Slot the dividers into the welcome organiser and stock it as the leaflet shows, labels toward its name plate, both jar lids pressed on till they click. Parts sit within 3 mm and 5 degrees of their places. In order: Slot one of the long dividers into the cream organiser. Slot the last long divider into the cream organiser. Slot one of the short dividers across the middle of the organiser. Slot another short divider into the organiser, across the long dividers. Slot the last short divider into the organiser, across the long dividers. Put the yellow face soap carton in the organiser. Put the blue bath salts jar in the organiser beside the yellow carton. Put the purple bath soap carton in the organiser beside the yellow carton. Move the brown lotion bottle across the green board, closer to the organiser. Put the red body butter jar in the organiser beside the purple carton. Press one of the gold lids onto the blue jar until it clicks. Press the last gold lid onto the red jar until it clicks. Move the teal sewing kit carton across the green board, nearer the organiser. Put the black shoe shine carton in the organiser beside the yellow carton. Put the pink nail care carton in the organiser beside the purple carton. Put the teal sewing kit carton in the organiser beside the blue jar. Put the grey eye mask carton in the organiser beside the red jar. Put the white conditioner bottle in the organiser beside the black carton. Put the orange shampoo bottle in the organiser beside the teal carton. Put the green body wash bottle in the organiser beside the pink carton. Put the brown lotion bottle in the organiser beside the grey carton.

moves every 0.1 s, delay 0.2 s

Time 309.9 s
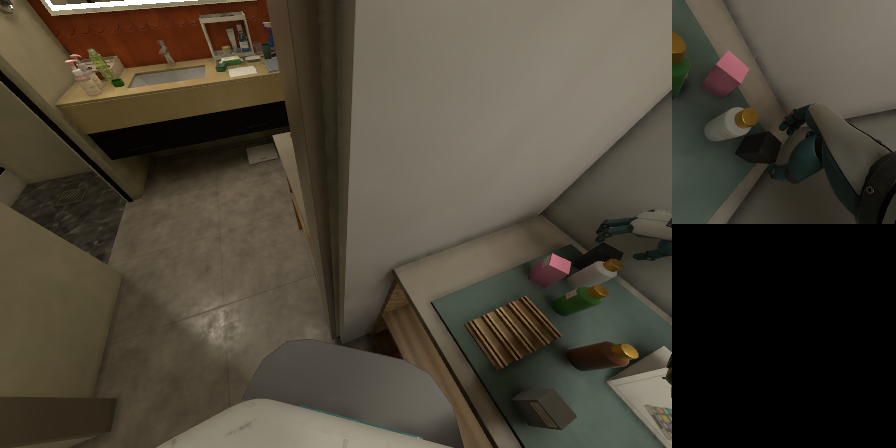C551 R676621326520596518435499576056t515511624i524582626m506582625r490540566l478540559e619580256

R498498499
hold
hold
hold
R497497498
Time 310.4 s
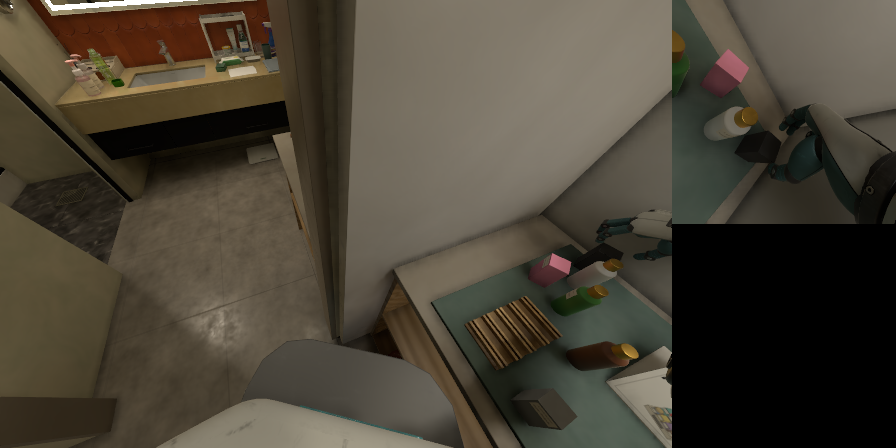C551 R677621326521596518435500576056t515511624i524582626m506582625r490540566l478540559e619580257

hold
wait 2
R497506498500501500500
R497514498
R497518498500501500500
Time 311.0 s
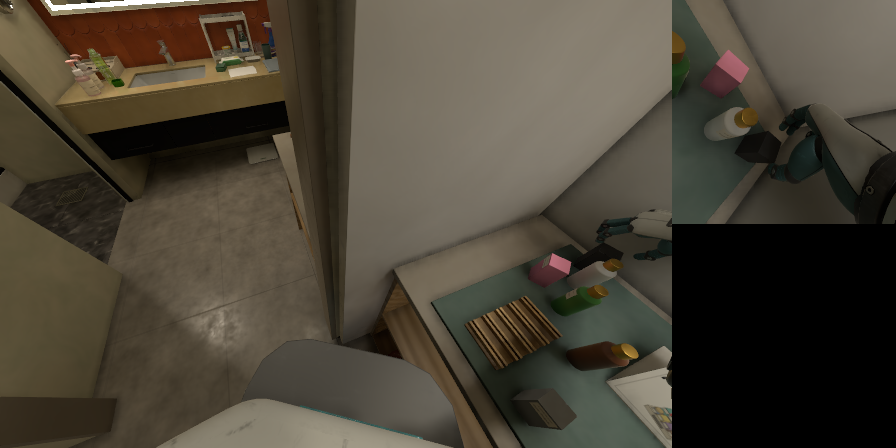C551 R677621326521596518435500576056t515511624i524582626m506582625r490540566l478540559e620581256

R497515499
R497508499
hold
hold
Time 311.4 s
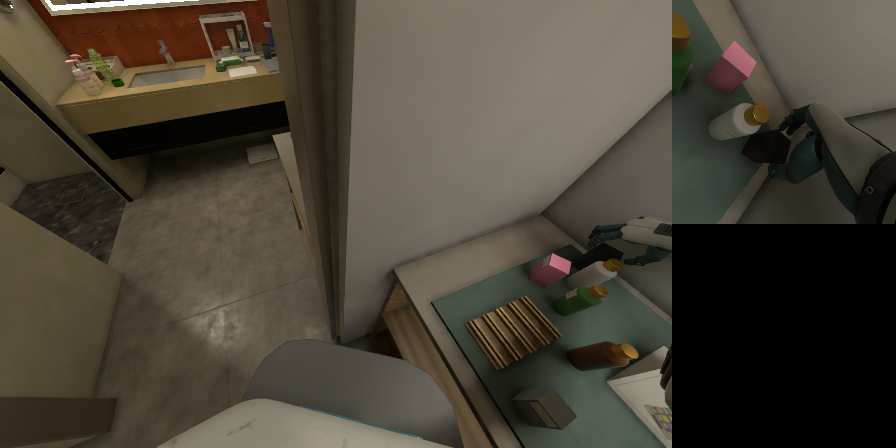C551 R676627326521596517436500577056t515511624i524582626m506582625r490540566l478540559e619583256

hold
Rt500505500i500496499m500496500
hold
Rt500505500i500495500m500496501
Rt500504500i500495500m500496500
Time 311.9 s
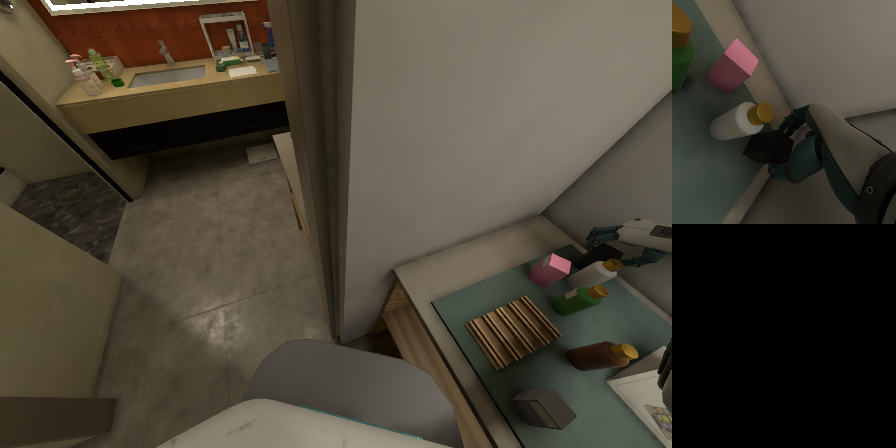C551 R676628326521596518436500577050t515514624i524579625m506579625r490540566l478540559e619583256

Rt500504500i500495500m500495500
Rt500504500i500495500m500495500
Rt500504500i500496500m500495500
Rt500501500i500500501m501500500
